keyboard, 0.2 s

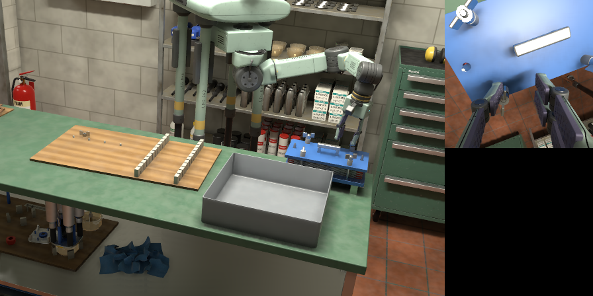R 493 709 1711, -11 99 9, -81 -14 57, 45. Base. Camera 870, 3 42 91, 100 -7 0

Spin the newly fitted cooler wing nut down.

> a10 w19 x1
